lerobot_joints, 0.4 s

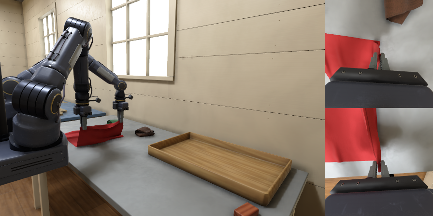R joints -46 53 1 104 -23 40 66, 333 93 916, 0 0 -100, 0 -100 0, 11. L joints -20 58 -14 73 -10 54 18, 572 96 916, 0 0 -100, 0 -100 0, 9. Torso joints 570. Base. Camera -101 -921 1208, 71 68 -17, 70 -72 3
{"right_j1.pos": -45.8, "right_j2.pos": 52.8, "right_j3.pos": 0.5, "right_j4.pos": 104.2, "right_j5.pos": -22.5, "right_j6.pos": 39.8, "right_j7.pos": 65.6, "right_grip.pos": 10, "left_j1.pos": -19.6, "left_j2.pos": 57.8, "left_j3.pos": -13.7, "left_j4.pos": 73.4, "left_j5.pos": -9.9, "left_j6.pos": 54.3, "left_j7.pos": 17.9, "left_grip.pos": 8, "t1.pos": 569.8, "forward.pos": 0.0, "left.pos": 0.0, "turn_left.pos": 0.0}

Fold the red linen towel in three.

{"right_j1.pos": -43.7, "right_j2.pos": 50.2, "right_j3.pos": -0.9, "right_j4.pos": 109.3, "right_j5.pos": -23.8, "right_j6.pos": 36.9, "right_j7.pos": 64.0, "right_grip.pos": 5, "left_j1.pos": -22.3, "left_j2.pos": 60.4, "left_j3.pos": -13.3, "left_j4.pos": 71.0, "left_j5.pos": -9.4, "left_j6.pos": 55.0, "left_j7.pos": 21.0, "left_grip.pos": 0, "t1.pos": 569.9, "forward.pos": 0.0, "left.pos": 0.0, "turn_left.pos": 0.0}
